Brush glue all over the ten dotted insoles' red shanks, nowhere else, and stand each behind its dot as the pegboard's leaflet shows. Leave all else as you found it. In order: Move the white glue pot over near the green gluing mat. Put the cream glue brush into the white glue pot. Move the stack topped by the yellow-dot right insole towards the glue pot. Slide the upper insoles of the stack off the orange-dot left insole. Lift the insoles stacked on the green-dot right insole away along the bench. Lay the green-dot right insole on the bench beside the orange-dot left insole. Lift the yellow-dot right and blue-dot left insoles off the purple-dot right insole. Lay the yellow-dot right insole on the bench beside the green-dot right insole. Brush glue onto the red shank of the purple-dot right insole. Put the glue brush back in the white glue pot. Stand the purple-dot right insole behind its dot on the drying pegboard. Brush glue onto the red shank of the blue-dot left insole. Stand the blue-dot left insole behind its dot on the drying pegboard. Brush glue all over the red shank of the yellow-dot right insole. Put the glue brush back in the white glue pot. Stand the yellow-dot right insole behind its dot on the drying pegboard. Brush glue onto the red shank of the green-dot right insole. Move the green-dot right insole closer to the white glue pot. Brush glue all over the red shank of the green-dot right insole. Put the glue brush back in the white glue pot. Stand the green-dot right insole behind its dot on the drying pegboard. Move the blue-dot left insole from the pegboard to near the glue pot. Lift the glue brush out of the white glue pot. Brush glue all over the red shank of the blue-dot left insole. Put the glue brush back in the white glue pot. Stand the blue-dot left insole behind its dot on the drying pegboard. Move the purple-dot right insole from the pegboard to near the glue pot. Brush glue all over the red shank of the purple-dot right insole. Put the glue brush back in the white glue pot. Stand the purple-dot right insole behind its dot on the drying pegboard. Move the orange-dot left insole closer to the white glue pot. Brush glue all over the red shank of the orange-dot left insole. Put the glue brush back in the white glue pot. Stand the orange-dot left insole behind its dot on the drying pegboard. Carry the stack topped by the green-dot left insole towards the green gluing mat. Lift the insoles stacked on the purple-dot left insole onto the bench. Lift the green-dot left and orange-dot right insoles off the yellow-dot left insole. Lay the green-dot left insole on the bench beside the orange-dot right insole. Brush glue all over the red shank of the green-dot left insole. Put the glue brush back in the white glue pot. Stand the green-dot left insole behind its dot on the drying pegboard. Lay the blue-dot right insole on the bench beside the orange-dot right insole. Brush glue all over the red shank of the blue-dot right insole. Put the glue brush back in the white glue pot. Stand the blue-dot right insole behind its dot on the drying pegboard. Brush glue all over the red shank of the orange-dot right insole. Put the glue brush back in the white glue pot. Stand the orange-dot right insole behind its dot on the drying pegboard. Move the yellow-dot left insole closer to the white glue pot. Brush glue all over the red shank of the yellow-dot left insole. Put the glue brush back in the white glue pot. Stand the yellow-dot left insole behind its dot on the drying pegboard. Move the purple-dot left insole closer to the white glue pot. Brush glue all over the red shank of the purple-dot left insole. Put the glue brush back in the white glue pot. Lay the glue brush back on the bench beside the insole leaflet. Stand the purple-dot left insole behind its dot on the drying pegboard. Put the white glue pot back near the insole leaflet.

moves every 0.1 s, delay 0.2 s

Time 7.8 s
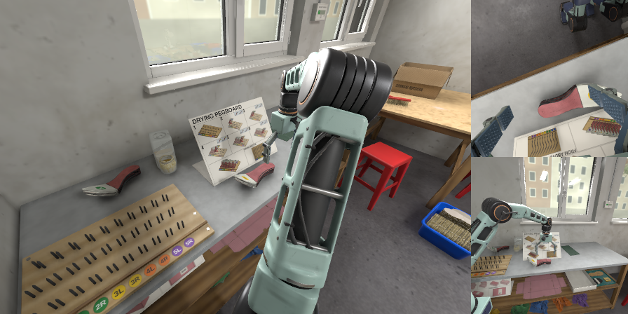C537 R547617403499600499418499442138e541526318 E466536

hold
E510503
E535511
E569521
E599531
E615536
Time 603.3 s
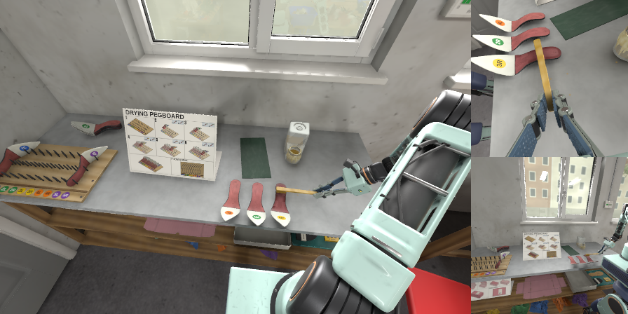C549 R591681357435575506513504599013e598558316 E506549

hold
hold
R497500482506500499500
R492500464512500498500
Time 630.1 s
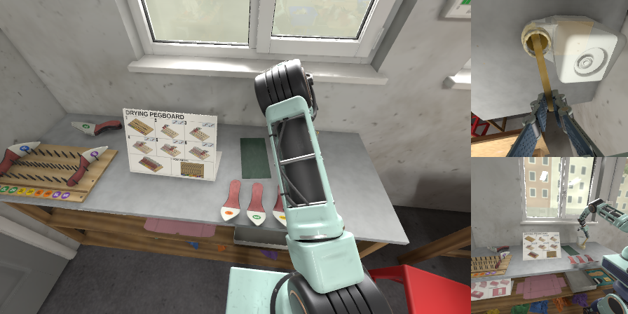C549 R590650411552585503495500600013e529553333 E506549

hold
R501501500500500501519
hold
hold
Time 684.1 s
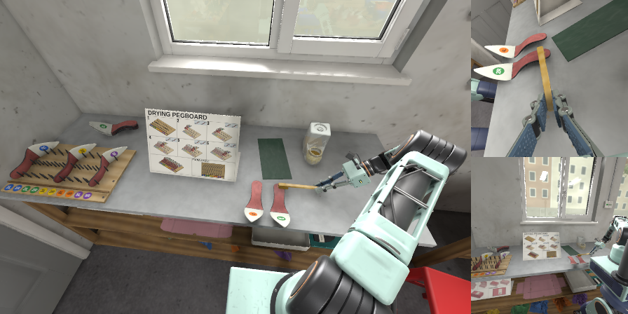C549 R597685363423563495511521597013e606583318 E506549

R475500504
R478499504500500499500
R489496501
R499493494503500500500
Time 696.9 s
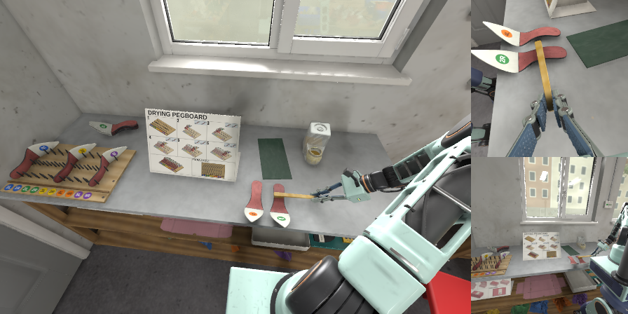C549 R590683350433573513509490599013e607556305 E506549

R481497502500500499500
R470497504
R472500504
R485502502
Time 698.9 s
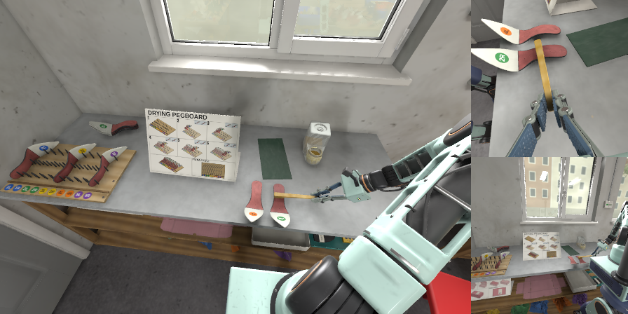C549 R590682350436575513509490599013e607554305 E506549

R482497503
R470497504
R471500503
R484502502500500500500
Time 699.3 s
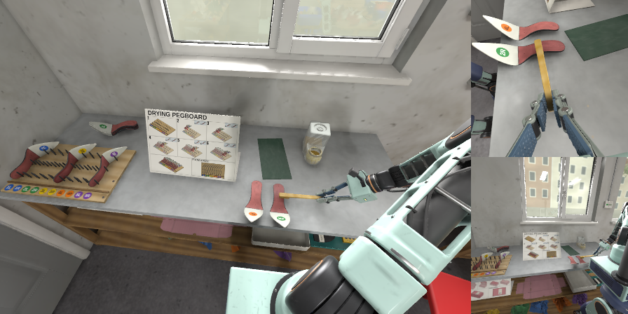C549 R592682350436575513509490599013e607555304 E506549

R499502501500500499500
R513501498
R523500497
R528500497
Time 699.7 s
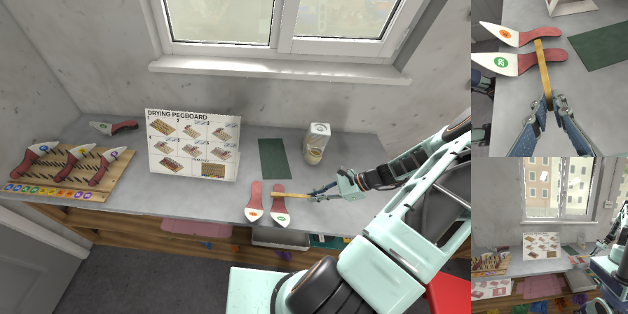C549 R585682351437576513508490599013e605552305 E506549

R525500497500500499500
R504498495502500499500
R482494490505500499500
R476496476507500499500
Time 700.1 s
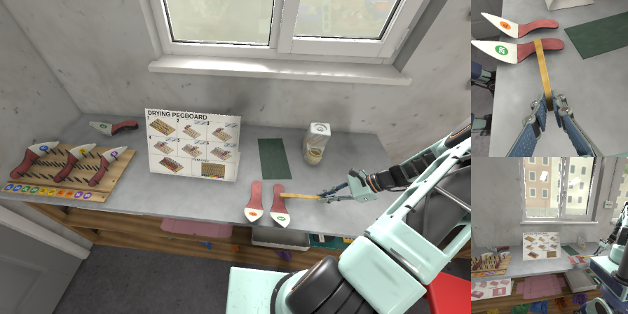C549 R595682350437576513508490599013e607555304 E506549

R482500467506500499500
R491501477
R497501492501500501500
hold
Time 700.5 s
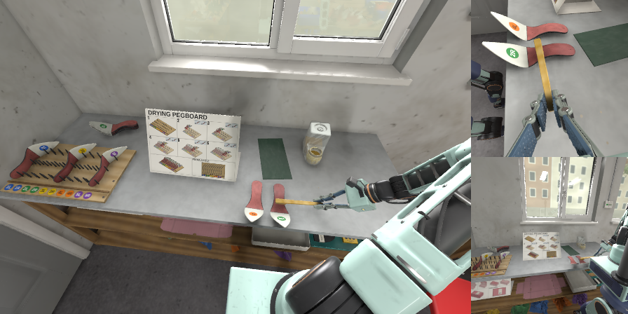C549 R589681342438576519508482598013e609548296 E506549

hold
R500499518494500501500
R502498535490500501500
R510500532491500500500
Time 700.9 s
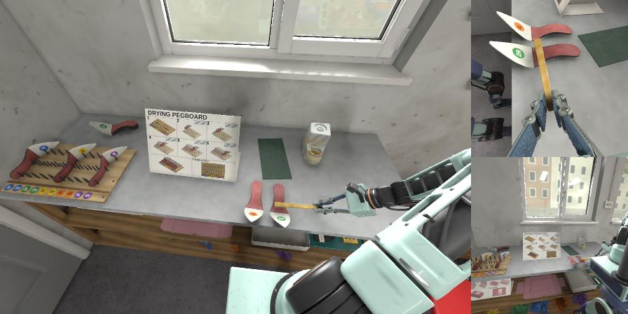C549 R587681338438576521508480598013e609548295 E506549

R515502518496500500500
R500502508
R479502505500501500500
R480501503
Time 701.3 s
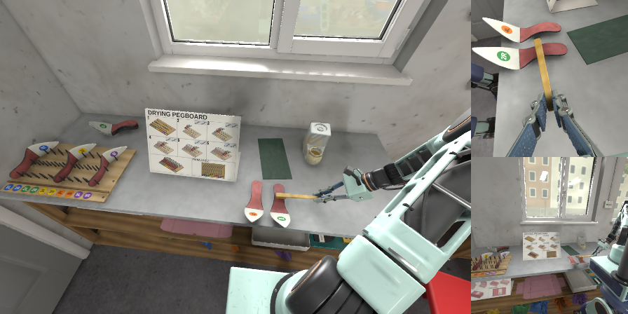C549 R591681350437577511508492599013e605553306 E506549

R497501500500500499500
R514501497
R524501496
R529500497
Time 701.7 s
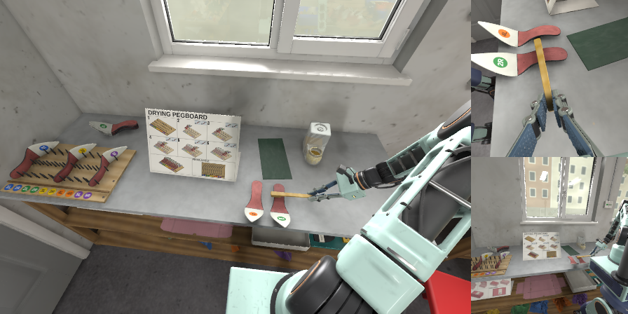C549 R585682351438577512509492599013e603552307 E506549

R526500497500500499500
R505499499
R481497502
R469497504
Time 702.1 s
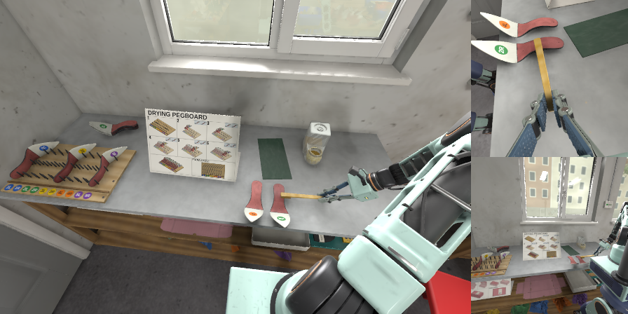C549 R596682350438577512509492599013e606555305 E506549

R471500504
R483502503500500500500
R498502501
R514501498500500500500
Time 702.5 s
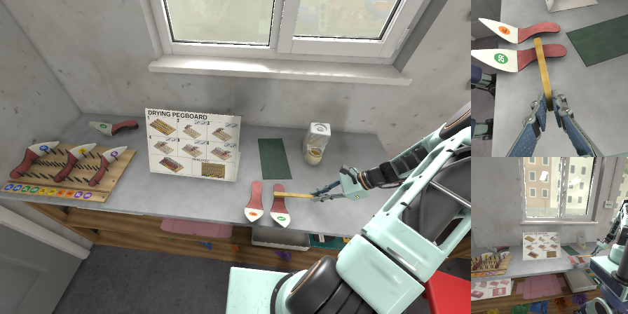C549 R586682351439578512509492599013e603551307 E506549

R525501496
R529500496500500499500
R525500497
R505498499
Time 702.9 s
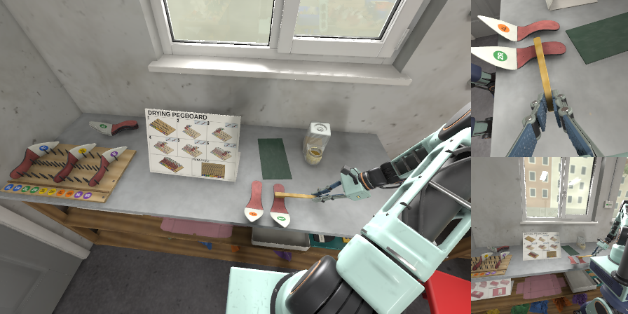C549 R591682350439578512509492599013e604553306 E506549

R481497502
R469498505
R470500504
R483501502
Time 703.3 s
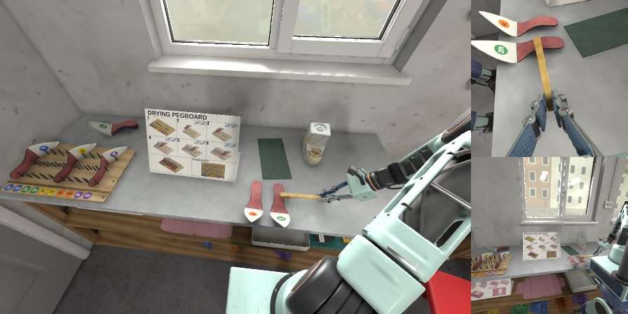C549 R593682350439579512509492599013e604552306 E506549

R499502500500500500500
R514501498
R524500497
R529500497500500499500
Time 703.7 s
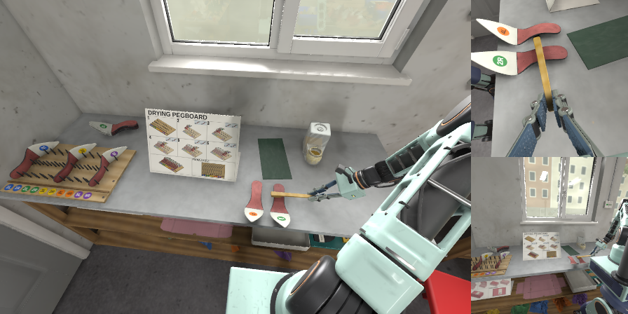C549 R585682351440579512509492599013e602550307 E506549

R526501497
R504499499
R481496502
R469497504e491488501
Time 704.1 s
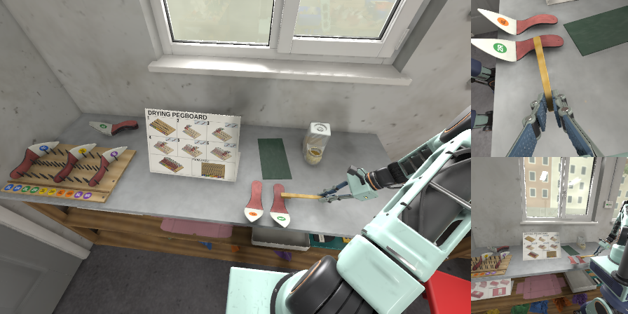C549 R596682350440579512508492599013e605553306 E506549

R470500503
R484502502500500500500
R498503501
R513501498500500500500
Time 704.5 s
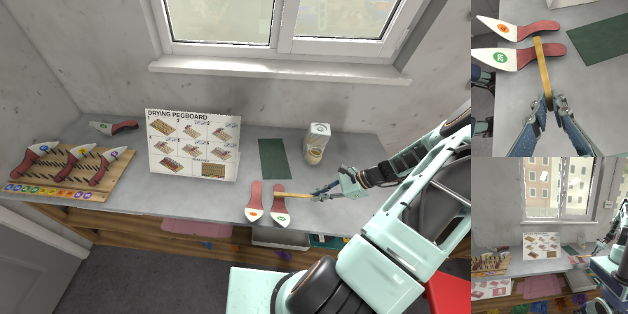C549 R586681351441580512508492599013e602549306 E506549

R524500497
R530500496500501499500
R527500497
R505498499
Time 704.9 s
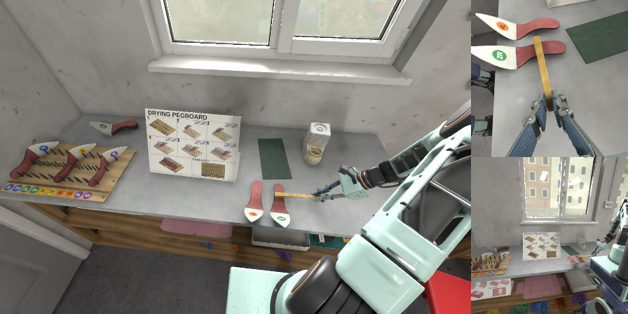C549 R589682351441580512508492599013e603551306 E506549

R481497502
R468498504
R470500504
R483502502
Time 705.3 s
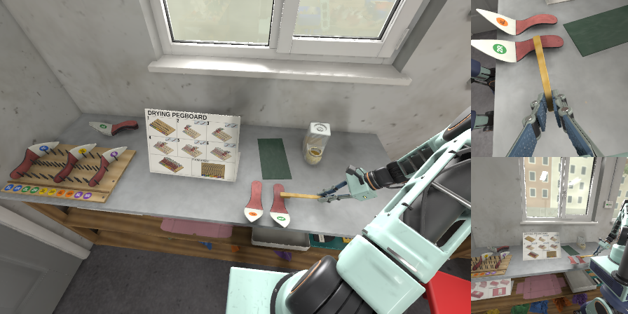C549 R593682350442580512509492599013e603551305 E506549

R499502500500500500500
R514501499500500499500
R524500497
R529500496
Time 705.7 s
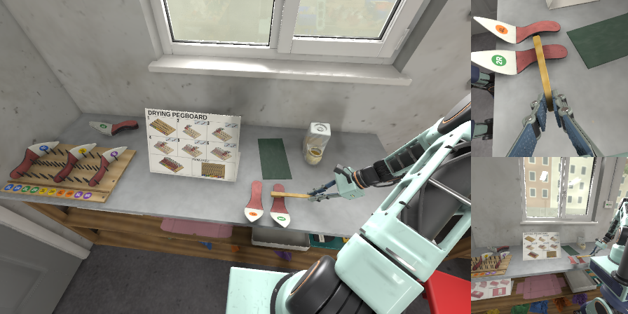C549 R585682351442581512509492599013e601549307 E506549

R527500497
R505499499500500499500
R480497502
R468498504
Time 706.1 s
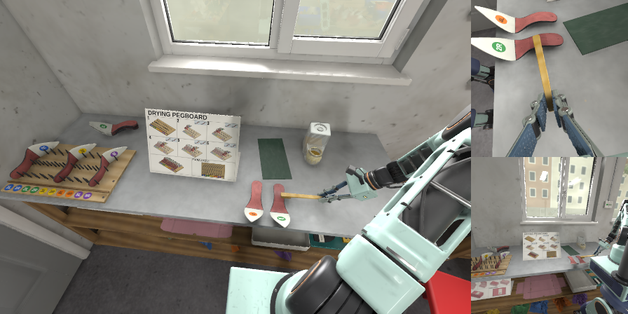C549 R596682350443581512509492599013e604552305 E506549

R471500504
R483502502
R498502501
R513501498500500500500
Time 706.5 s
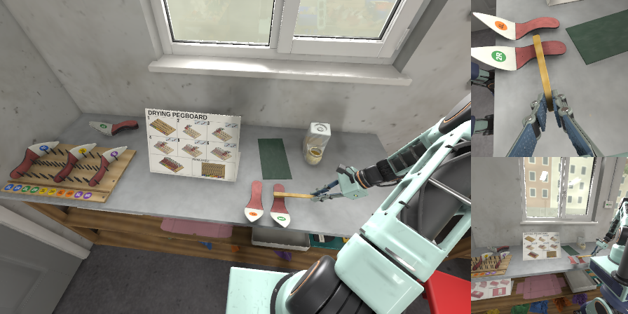C549 R586682351444582512509492599013e600548307 E506549

R524500497
R529500496500500499500
R527500497
R505499499
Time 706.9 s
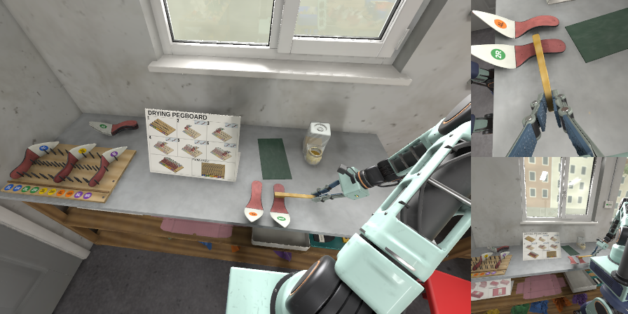C549 R590682351444582512509492599013e601549306 E506549

R480497503
R469497504
R470500503
R483502502500500500500
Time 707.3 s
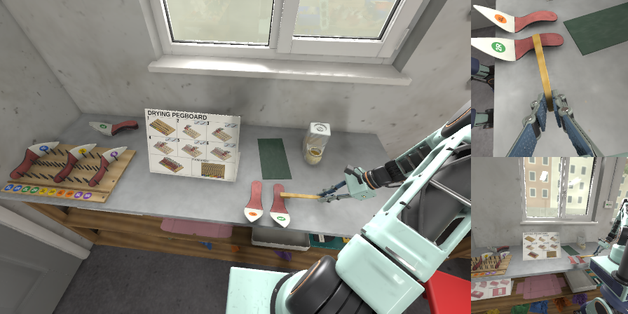C549 R594682350444582512509492599013e601549306 E506549

R498502501
R514501499500500500500
R524501497
R529501497
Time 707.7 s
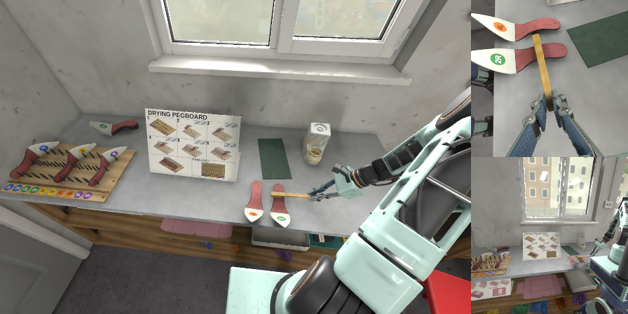C549 R585682351445583512509492599013e599547307 E506549

R527500497500500499500
R503497494503500498500
R478494488507500498500
R473496475508500499500
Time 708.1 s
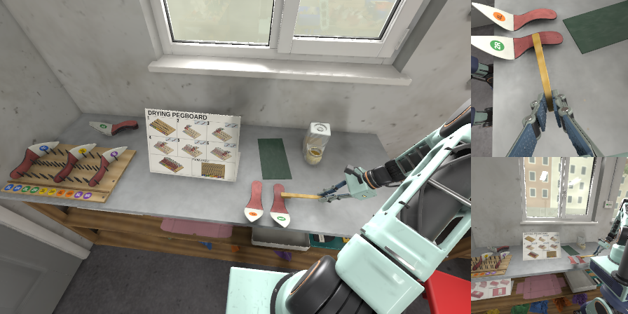C549 R595682350445583512509492599013e602550306 E506549

R481500466507500500500
R490502476
hold
hold
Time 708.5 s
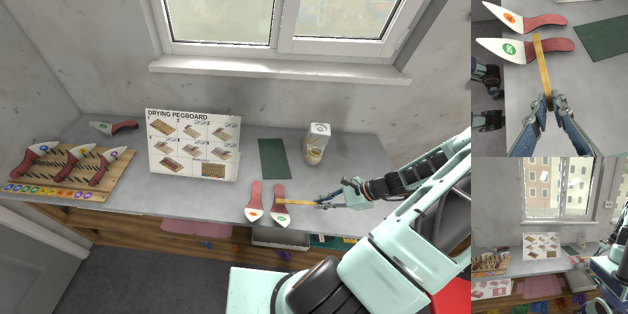C549 R588681340447583521509481598013e604542296 E506549

hold
R505499515495500500500
R509498529490500501500
R512500531491500501500
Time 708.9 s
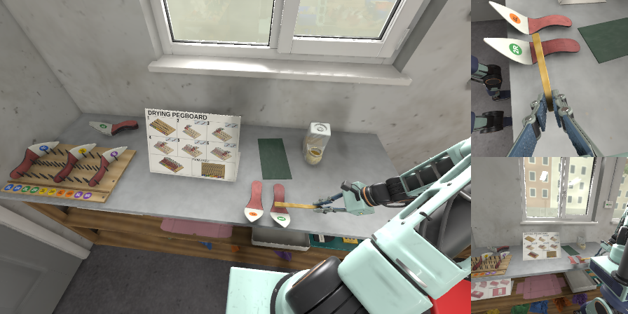C549 R587681338447582521508481598013e605542295 E506549

R510501523496500500500
R489502513
R469503507
R486502501500501499500
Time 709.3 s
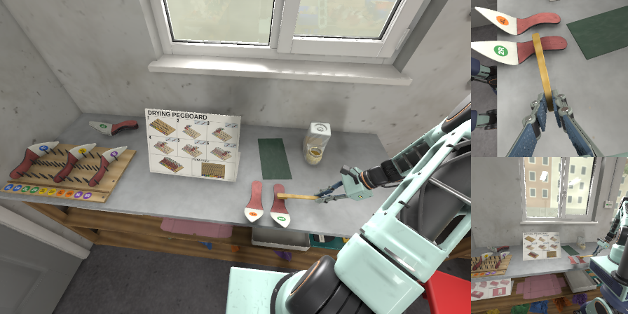C549 R591681350446583511508492599013e600547306 E506549

R515501497
R529500496500500500500
R528500496e511507494
R528500497500500499500
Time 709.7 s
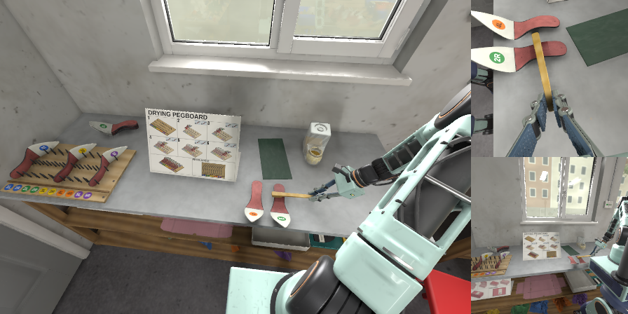C549 R588682351447584512509492599013e599547307 E506549

R525500497
R499498500
R470497504
R455499506
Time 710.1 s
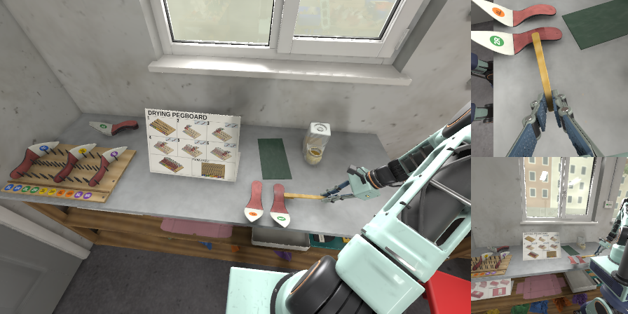C549 R599682350447584512508492599013e603550305 E506549

R460501505500500499500
R489502501
R516501498500500500500
R528501496
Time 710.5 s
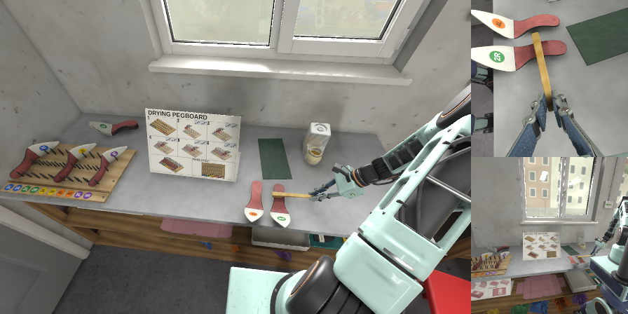C549 R585682351448585512509492599013e597545307 E506549

R528500497
R529500497500500499500
R526500496
R499498500
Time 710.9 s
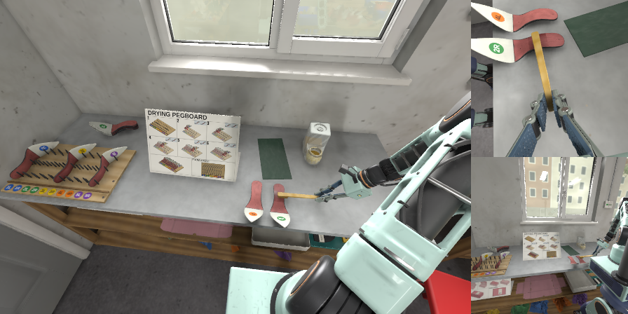C549 R593682350448585512509492599013e600547306 E506549

R470497504
R455499506
R459501505499500499500
R488502501
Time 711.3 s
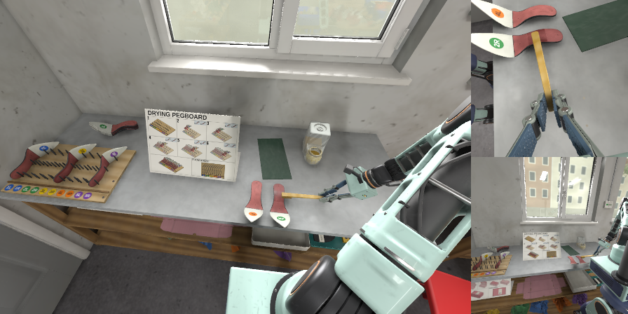C549 R596681350449585512509491599013e599547306 E506549

R517501497500500500500
R529500496
R528500496500500500500
R528500498500500499500
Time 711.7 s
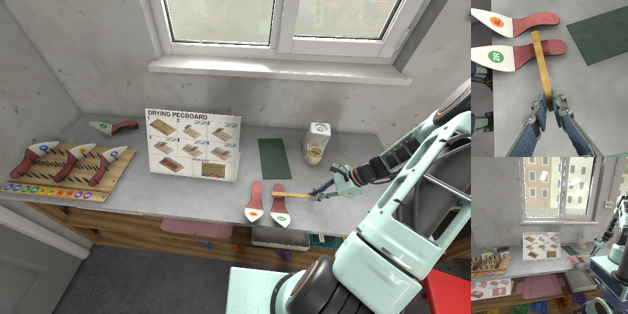C549 R587682351450586511509492599013e597545307 E506549

R525500497501500499500
R503500488509500498500
R480500478517500498500
R476502474516501498500
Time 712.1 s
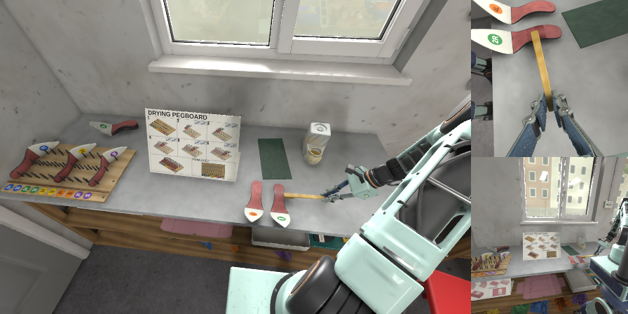C549 R598682350450586512509492599013e601548306 E506549

R481506479511500499500
R471506493505500500500
R461504502501500500500
R484502502
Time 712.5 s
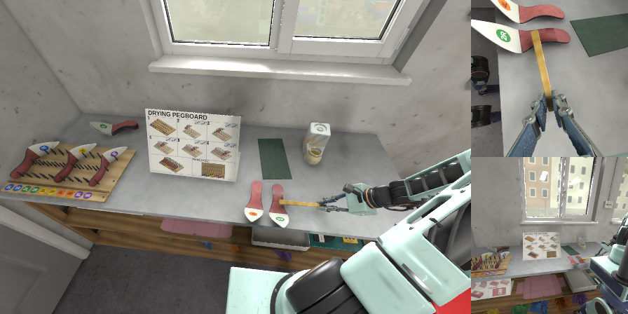C549 R592683341453583529509472596013e609543290 E506549

R517501499
R533500496500500500500
R531500496
R532500496
